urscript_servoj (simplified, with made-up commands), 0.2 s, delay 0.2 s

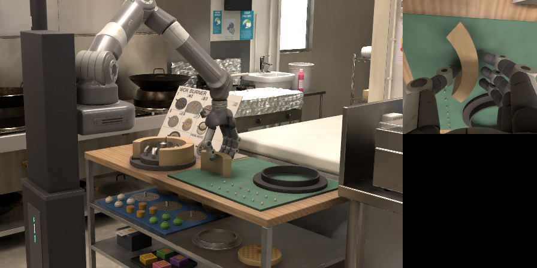R joints -42 56 -50 111 51 52 -65, 569 21 86, 3 1 -100, 100 7 3, 44, tips 0 -35 176, 30 33 178, 0 33 179, -30 32 178. Torso joints 884. Camera -743 -1751 632, 56 80 -21, 82 -57 1
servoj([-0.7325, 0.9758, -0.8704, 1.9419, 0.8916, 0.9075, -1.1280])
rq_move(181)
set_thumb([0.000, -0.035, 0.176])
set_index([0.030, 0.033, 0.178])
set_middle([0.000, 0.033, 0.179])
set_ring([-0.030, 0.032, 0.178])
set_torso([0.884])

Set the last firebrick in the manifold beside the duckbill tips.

servoj([-0.7178, 0.9942, -0.8475, 1.9365, 0.9222, 0.8860, -1.1381])
rq_move(233)
set_thumb([0.000, -0.027, 0.175])
set_index([0.030, 0.019, 0.178])
set_middle([0.000, 0.024, 0.178])
set_ring([-0.030, 0.017, 0.178])
